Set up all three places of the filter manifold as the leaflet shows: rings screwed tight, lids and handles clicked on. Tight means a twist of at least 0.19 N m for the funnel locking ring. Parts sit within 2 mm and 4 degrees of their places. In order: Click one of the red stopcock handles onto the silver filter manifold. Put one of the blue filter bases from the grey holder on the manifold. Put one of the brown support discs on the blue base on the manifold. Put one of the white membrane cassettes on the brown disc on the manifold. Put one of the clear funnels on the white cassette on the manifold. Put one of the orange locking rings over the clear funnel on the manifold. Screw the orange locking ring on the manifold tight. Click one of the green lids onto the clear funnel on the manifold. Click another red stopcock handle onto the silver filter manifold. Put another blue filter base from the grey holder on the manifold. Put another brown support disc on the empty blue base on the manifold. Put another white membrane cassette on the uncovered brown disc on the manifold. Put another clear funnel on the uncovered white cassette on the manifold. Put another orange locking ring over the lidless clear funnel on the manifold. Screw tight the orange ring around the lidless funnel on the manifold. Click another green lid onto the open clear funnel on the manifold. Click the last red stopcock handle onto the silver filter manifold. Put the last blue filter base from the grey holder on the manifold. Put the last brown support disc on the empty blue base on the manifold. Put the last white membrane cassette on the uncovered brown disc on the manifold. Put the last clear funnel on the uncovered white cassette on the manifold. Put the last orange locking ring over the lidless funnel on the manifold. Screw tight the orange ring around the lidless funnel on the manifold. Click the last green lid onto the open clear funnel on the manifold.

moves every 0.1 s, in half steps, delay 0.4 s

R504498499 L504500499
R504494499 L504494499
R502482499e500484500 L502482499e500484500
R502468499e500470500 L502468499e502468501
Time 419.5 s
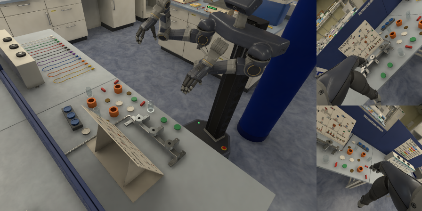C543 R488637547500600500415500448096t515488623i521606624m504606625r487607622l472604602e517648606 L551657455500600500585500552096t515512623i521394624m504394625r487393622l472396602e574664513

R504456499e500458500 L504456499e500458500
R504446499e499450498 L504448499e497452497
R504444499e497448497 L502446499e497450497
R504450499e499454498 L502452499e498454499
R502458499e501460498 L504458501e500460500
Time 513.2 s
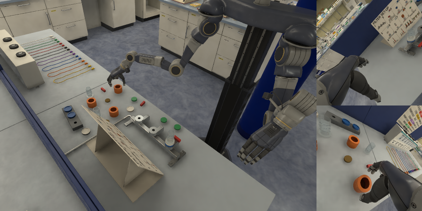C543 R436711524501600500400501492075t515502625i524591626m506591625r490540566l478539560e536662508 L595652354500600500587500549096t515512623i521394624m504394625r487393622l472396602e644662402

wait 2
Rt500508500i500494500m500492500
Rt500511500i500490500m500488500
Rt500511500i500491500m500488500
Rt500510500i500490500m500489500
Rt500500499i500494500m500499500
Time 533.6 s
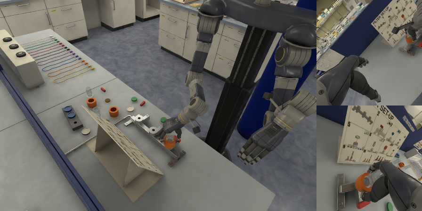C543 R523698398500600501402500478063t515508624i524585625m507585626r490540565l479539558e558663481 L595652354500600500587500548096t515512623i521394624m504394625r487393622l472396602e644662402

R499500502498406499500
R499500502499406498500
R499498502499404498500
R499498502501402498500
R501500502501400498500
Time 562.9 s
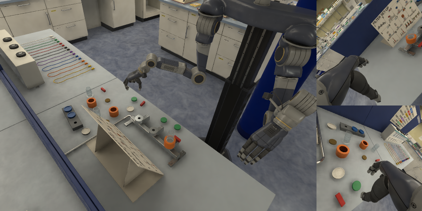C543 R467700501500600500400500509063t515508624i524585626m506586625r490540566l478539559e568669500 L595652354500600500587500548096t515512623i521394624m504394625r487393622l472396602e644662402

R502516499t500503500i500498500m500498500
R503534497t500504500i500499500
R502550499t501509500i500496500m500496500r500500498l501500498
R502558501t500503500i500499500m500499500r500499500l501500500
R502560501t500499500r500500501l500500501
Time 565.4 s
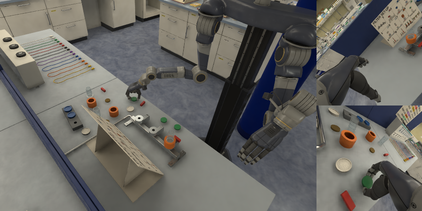C543 R467721500500600500400500509035t515522624i524571625m506572625r490540564l479539557e572669504 L595652354500600500587500549096t515512623i521394624m504394625r487393622l472396602e644662402

Rt501511498l500501498
R502494501r500501498l500501498
R502478499500496500500i500494499l500501498
R503456497500492500500t501512498r500501498
R507428492500486500500i499493499m500494498r499501499l500501499
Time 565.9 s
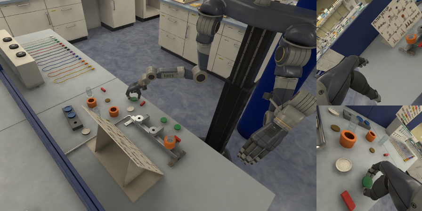C543 R467721500500600500400500509035t515521624i524571625m506571625r490540559l479540554e572669504 L595652354500600500587500549096t515512623i521394624m504394625r487393622l472396602e644662402

R512408481500480500500r499501499
R521406467500478500500t501513498m500493498r500502499
R527412454501478498500t501514497
R535420440501476498500
R540430431498476499500
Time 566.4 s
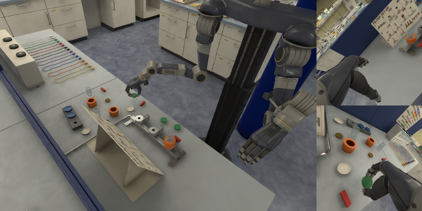C543 R468709498500600500400499501035t515521624i524571625m506571625r490541557l478542551e572669504 L595652354500600500587500548096t515512623i521394624m504394625r487393622l472396602e644662402

R544442425498476499500
R545450420501478498500
R546456418501478498500
R549462415498476499500
R550468413498476499500
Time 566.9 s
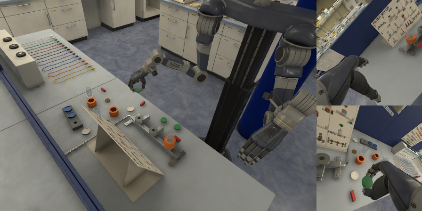C543 R477687483499600500402499479035t515521624i524571625m506571625r490543556l478542551e571669503 L595652354500600500587500549096t515512623i521394624m504394625r487393622l472396602e644662402

R550472413500478500500e497496470
R550476413500478500500
R552480411499476498500
R550484411499476498500
R551486409500476500500
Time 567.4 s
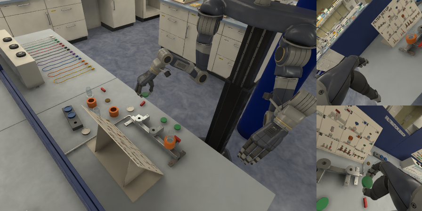C543 R491676456499600500410500457035t515521624i524571625m506571625r490543556l478542551e570669499 L595652354500600500587500549096t515512623i521394624m504394625r487393622l472396602e644662402

R550488411500478500500
R552488411498478499500
R552490411498476499500
R553494409500476500500
R551496409500478500500
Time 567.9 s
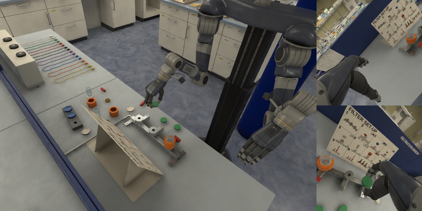C543 R504672433500600501421500439035t515521624i524571625m506571625r490543556l478542551e569668492 L595652354500600500587500549096t515512623i521394624m504394625r487393622l472396602e644662402

R549496415498478499500
R540496431498482499500
R529496452498488501500
R513498477498494501500
hold
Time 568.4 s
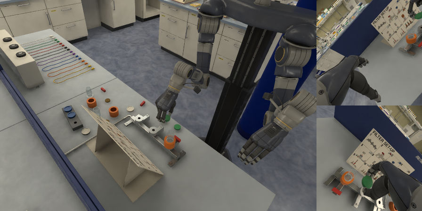C543 R518670407500600501436501423035t515521624i524571625m506571625r490543556l478542551e569664481 L595652354500600500587500549096t515512623i521394624m504394625r487393622l472396602e644662402

R501498504
hold
hold
hold
R499514504
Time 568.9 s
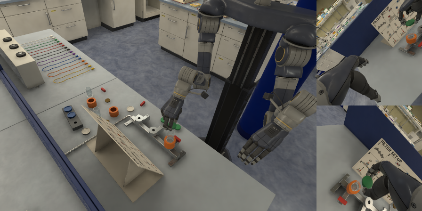C543 R523670398500600500442500418035t515521624i524571625m506571625r490543556l478542551e569662475 L595652354500600500587500549096t515512623i521394624m504394625r487393622l472396602e644662402

R499530504
R501538504
R501536502
R501528502e508504509
R501516502t502514497i499493498m499493498
R501512504
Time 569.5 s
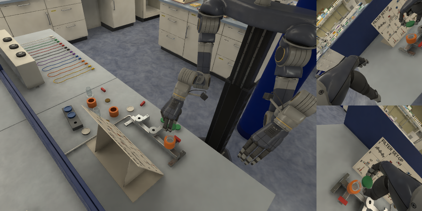C543 R523673398500600500442500419035t515521624i524571625m506571625r490543556l478542551e569663478 L595653354500600500587500549096t515512623i521394624m504394625r487393622l472396602e644662402

R499510504
R499506502
R501502502
R501502502
hold
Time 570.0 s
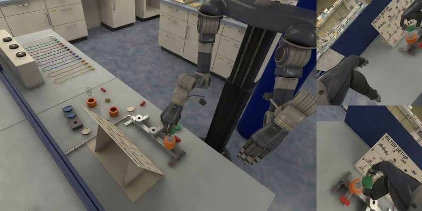C543 R523680398500600500442500419035t515521624i524571625m506571625r490543556l478542551e571664481 L595652354500600500587500549096t515512623i521394624m504394625r487393622l472396602e644662402

hold
Rt501511498i500494499m500495499
Rt500504500i500498500m500498500
Rt500499500i500501500m500501500
Rt500498500i500502500m500502500
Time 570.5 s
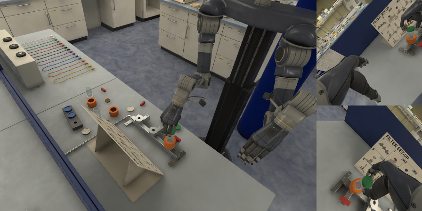C543 R523681398500600500442500419036t515520624i524572625m505571625r490543556l478542551e571665481 L595652354500600500587500549096t515512623i521394624m504394625r487393622l472396602e644662402

Rt500497500i500503500m500503500
Rt500496500i500504500m500504500
Rt500496500i500505500m500506500r500500503l501498502
R499496504t500497500i500504500r500499504l500499503
Ri500503500m501503500r500498507l500498506
Rr499499504
Rr499501503l500500503
R501498502r500500502l501500502
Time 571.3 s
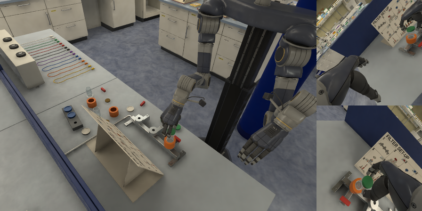C543 R523681398500600500442500419048t515515624i524578625m506578625r490542558l478540553e571665481 L595652354500600500587500549096t515512623i521394624m504394625r487393622l472396602e644662402

Rr500500502
hold
R501494502r500499501l500500501
R499478504
R497462510500506500500r500499501
R485454535500518500500
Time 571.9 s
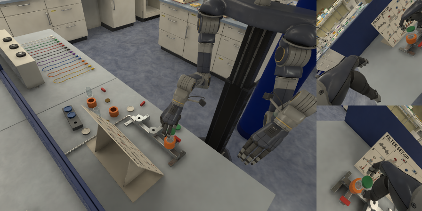C543 R523681398500600500442500419050t515515624i524579625m506579625r490541564l479539559e571665481 L595652354500600500587500549096t515512623i521394624m504394625r487393622l472396602e644662402

R474454563500530500500
R464470583500536500500
R461488593500538500500
R458498596501538498500
R458502596502536499500
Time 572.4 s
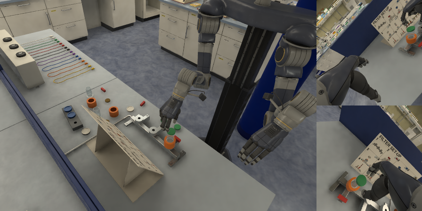C543 R521673403500600500435499424050t515515624i524579625m506579625r490540566l478539559e570664479 L595653354500600500587500548096t515512623i521394624m504394625r487393622l472396602e644662402

R459504594502536501500
R461506595500536500500
R461508595500536500500
R461508593502536501500
R459510592502536501500
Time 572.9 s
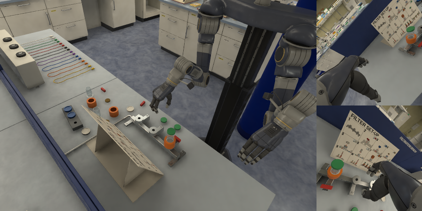C543 R510670428500600500412500452050t515515624i524579625m506579625r490540566l478539559e570667488 L595652354500600500587500548096t515512623i521394624m504394625r487393622l472396602e644662402

R459514592500536500500
R461520593500536500500
R462524591502536501500
R462528589502538501500
R463534587500538500500
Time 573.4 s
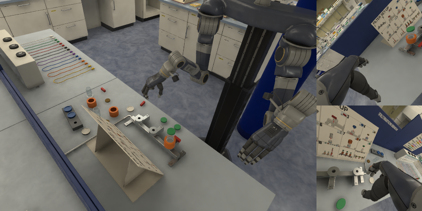C543 R498673456500600500401500488050t515515624i524579625m506579625r490540566l478539559e571669500 L595652354500600500587500549096t515512623i521394624m504394625r487393622l472396602e644662402

R466546584500536500500
R468556576500536500500
R474568563500536500500
R480576550501534502500
R488568532501528502500
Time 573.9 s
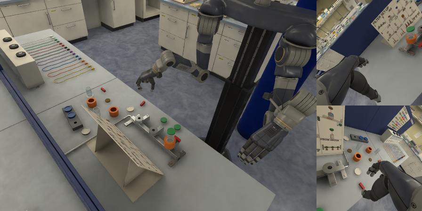C543 R487683480501600500403501523050t515515624i524579625m506579625r490540566l478539559e573669507 L595652354500600500587500549096t515512623i521394624m504394625r487393622l472396602e644662402

R495552515500520500500
R499526504500512500500
R500506500
R502500501
hold
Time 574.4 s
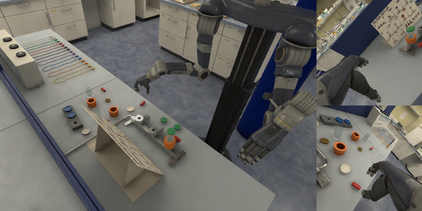C543 R482701491501600500413501550050t515515624i524579625m506579625r490540566l478539559e574669511 L595652354500600500587500549096t515512623i521394624m504394625r487393622l472396602e644662402

R502502501t500504500i500496500m500496500
R502516499t500505500i500495500m500495500
R501532496t500505500i500495500m500495500
R501546498t500504500i500495500m500495500
R502556501t499500500i500499500m500499500
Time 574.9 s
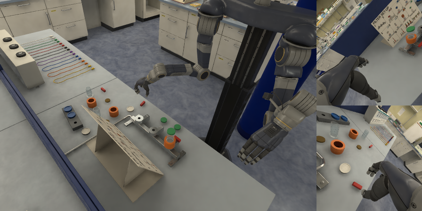C543 R482702491500600500414500552048t515515624i524578625m506578625r490540566l478539559e574669511 L595652354500600500587500548096t515512623i521394624m504394625r487393622l472396602e644662402

R501560502t500505499i499498499m500498499r500500499
R501556502t500502500i500499500m500499500r500500501
R501540502t500504500i500498500m500498500r500501500
R501520502t500508499i500495500m500495499r500501498l501500498
R501508502t500502500i500499500m500499500r500499500l501500500
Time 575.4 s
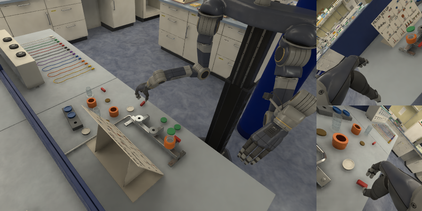C543 R482714490501600500414500551038t515520624i524572625m506573625r490540566l478539559e575669513 L595652354500600500587500549096t515512623i521394624m504394625r487393622l472396602e644662402

Rt500497500i500501500m500501500r500499501l500500501
hold
R502498501
Rt500504500i500497500m500496500
Rt500504500i500496500
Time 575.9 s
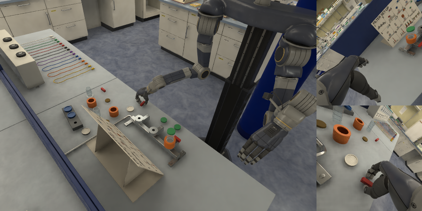C543 R482722490500600500414500551028t515527624i524569625m506569625r490540565l479539559e575669514 L595652354500600500587500549096t515512623i521394624m504394625r487393622l472396602e644662402

Rt500504500i500496500m500496500
Rt500503500i500496500m500496500
Rt500503500i500496500m500496500
Rt500503500i500496500m500496500
Rt500503500i500496500m500496500
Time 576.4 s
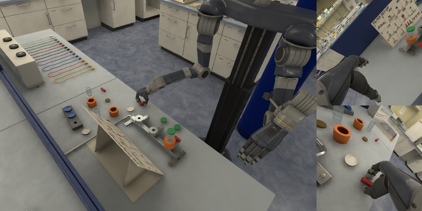C543 R482721490500600500414500551026t515526624i524567625m506567625r490540566l478539560e575669514 L595652354500600500587500549096t515512623i521394624m504394625r487393622l472396602e644662402

Rt500503500i500496500m500496500
Rt500503500i500496500m500496500
Rt500503500i500496500m500496500
Rt500499500i500495500m500495500
Rt500503499i500499499m500499499
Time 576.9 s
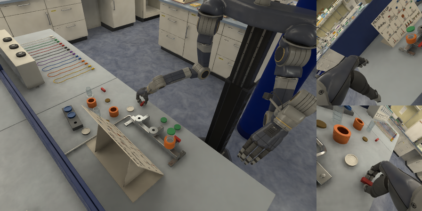C543 R482721490500600500414500551014t515531624i524560625m506560625r490540566l478539560e575669514 L595652354500600500587500549096t515512623i521394624m504394625r487393622l472396602e644662402

Rt500510497i499498498m500498498r500501498l501500498
Rt501516495i499497498m499497497r500500497
Ri499495499m499495498r500500497l501500497
Rt501512496i499494498r500500497
R501496502t501511497i499493498m500493498r500500497l500500498
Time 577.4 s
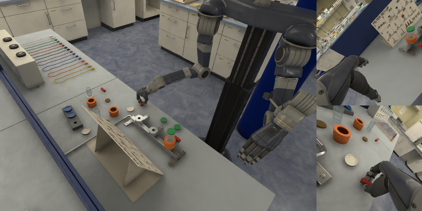C543 R482721490500600500414500551012t515531624i524557625m507557625r490540566l478539560e575669514 L595652354500600500587500549096t515512623i521394624m504394625r487393622l472396602e644662402

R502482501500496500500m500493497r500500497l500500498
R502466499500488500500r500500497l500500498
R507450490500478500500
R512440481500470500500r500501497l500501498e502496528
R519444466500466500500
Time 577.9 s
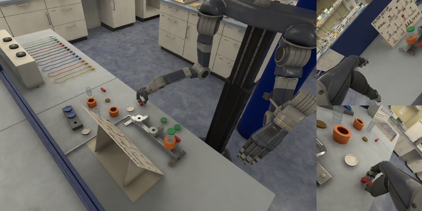C543 R482720490500600500414500551010t515533624i524558625m506558625r490540561l479540555e576669515 L595652354500600500587500549096t515512623i521394624m504394625r487393622l472396602e644662402

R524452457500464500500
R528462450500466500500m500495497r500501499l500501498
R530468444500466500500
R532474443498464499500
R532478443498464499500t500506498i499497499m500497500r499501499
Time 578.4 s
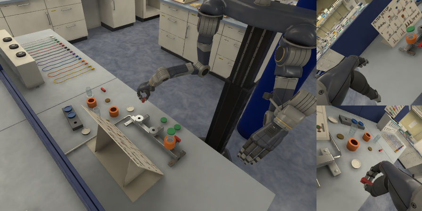C543 R486707484500600500404500528010t515533624i524558625m506558625r490541558l478541553e576668520 L595652354500600500587500549096t515512623i521394624m504394625r487393622l472396602e644662402

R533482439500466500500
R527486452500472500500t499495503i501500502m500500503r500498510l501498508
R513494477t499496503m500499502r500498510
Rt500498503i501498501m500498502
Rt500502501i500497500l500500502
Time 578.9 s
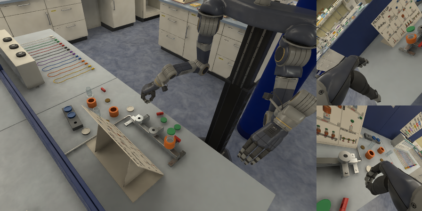C543 R494699468500600500400500495000t516543621i523553624m506553623r490542556l478541551e575668523 L595652354500600500587500549096t515512623i521394624m504394625r487393622l472396602e644662402

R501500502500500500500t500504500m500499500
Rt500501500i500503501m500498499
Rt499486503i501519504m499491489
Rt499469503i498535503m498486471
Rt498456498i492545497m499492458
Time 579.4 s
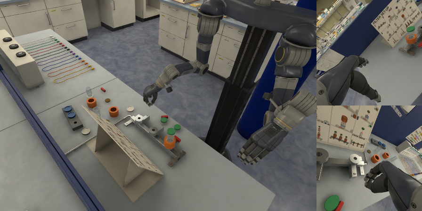C543 R496698463500600501401500485000t515540625i524551626m506551626r490540566l479539559e575668522 L595652354500600500587500548096t515512623i521394624m504394625r487393622l472396602e644662402

Rt502465496i492533495m501502464
Rt502480496i495519495m501504483
Rt501489497i497509497m501502496
Rm501502497
hold
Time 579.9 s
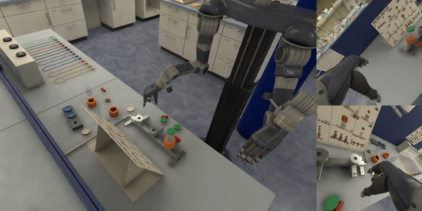C543 R496698463500600501401500485047t513503627i520592628m505538587r490540566l479539559e575668523 L595652354500600500587500549096t515512623i521394624m504394625r487393622l472396602e644662402

Rt500499500
hold
hold
R515498500t500502501i500498501
R532498499t500510502i500490502
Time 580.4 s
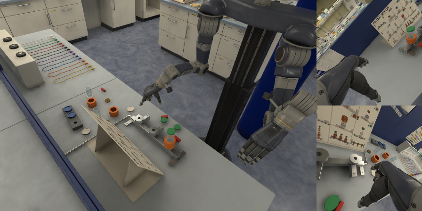C543 R496698463500600501401500485072t515488623i515605624m506543575r490540566l479539559e575668523 L595652354500600500587500549096t515512623i521394624m504394625r487393622l472396602e644662402

R553500497t500511501i500489501
R569500494t500513500i500487500
R573504493498502499500t500510500i500489500
R569508494t500506500i500495500
R553516497
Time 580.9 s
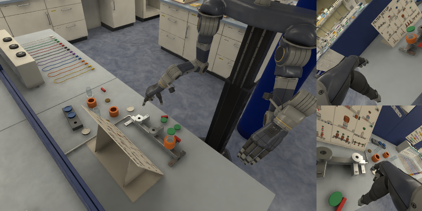C543 R501698463500600501401500485062t515494625i515598626m506544574r490540566l479539559e575667525 L595652354500600500587500548096t515512623i521394624m504394625r487393622l472396602e644662402

R534520498t500505500i500496500m500500499r500500499
R517514499t500503500i500497500m499500500r501500500
Rt500503500i500496500m499500500r501500500
Rt500508500i500491500m500500498r500500498l500500498
Rt500501500i500498500m501500500r499500500l500499500
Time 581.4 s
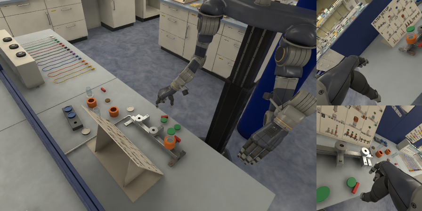C543 R518701461500600500401500486044t515506625i515587625m506544574r490540566l479539559e573663537 L595652354500600500587500549096t515512623i521394624m504394625r487393622l472396602e644662402

R499502502i500503500l500500501
R501516502
R502534501
R501548502
R499554502
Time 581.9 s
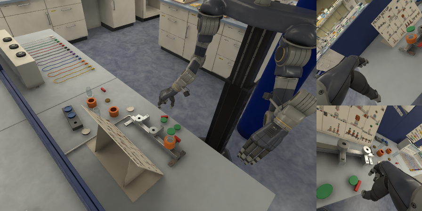C543 R519702461500600500401500486035t515512625i515580625m506544573r490540565l479539559e573663538 L595652354500600500587500548096t515512623i521394624m504394625r487393622l472396602e644662402

R501558502
R502556501e493500502
R502540501
R501522502
hold
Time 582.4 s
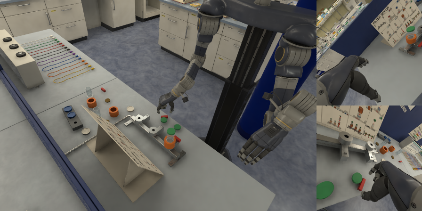C543 R519715461500600500401500486039t515510625i515584625m507544574r490540566l478539560e573663539 L595652354500600500587500549096t515512623i521394624m504394625r487393622l472396602e644662402

hold
hold
Rt500508500i500492500
Rt500512500i500488500
R500500500t500511500i500488500
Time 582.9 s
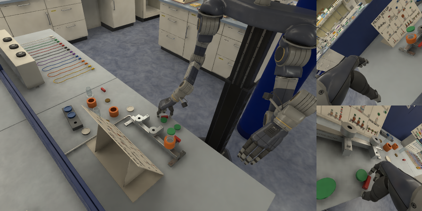C543 R519721461500600500401500486039t515510625i515584625m507544574r490540566l478539560e572663539 L595652354500600500587500548096t515512623i521394624m504394625r487393622l472396602e644662402

Rt500509500i500495500
Rt500501499
R501500502t501506498i501491498m500500498r500500498l501500498
Rt501511498i502485497m500500497r500500497
Rt501513498m500500497l501500497
Rt501515497i501486497m500500497r500500497
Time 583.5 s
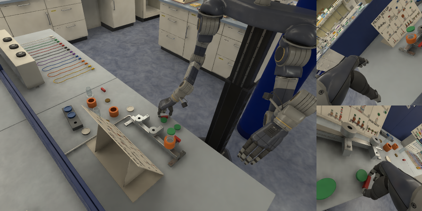C543 R519721461500600500401500486025t515519625i515575626m507544574r490540566l478539560e572663539 L595652354500600500587500549096t515512623i521394624m504394625r487393622l472396602e644662402

Rt501516497i501486497m500500497r500500497l501500497
Rm500500497r500500497
Rm500500497r500500497l500500498
Rm500500497r500501497l500500498
hold
